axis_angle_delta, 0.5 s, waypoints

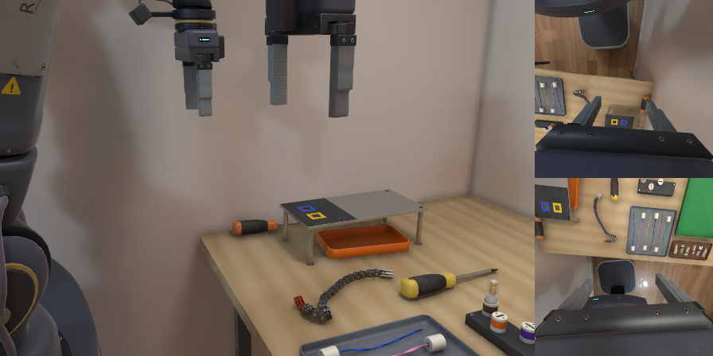R 428 -123 341, 0 0 -100, 0 -100 0, 110. L 412 166 304, 0 0 -100, 15 99 0, 79. Camera 106 -575 410, 49 82 -28, 86 -51 -1

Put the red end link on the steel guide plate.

right position: -0.9 -3.5 0.1; rotation: 0.28 -0.85 -0.44 0.1
left position: 3.5 -10.1 -8.7; rotation: -0.01 -0.01 -1.00 35.2; gripper: 5.8
